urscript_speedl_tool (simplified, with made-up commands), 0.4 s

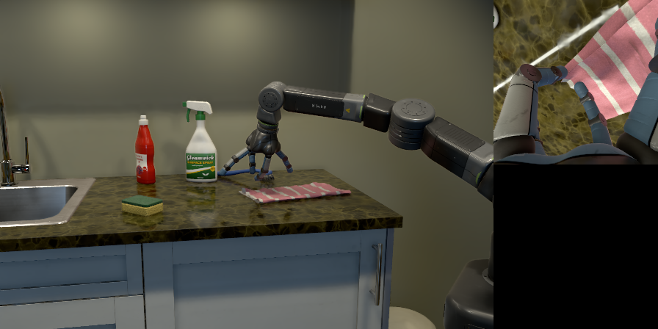R 29 294 1363, -19 94 29, 38 34 -86, 19, tips 0 -27 146, 112 0 130, 0 8 147, -112 0 130. Camera 1263, 0 19 98, 100 0 0

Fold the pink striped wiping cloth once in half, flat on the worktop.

speedl(in_tool([-0.044, -0.006, 0.028, 0.08, 0.00, 0.00]), a=5)
rq_move(222)
set_thumb([0.000, 0.000, 0.000])
set_index([0.000, 0.000, 0.000])
set_middle([0.000, 0.000, 0.000])
set_ring([0.000, 0.000, 0.000])
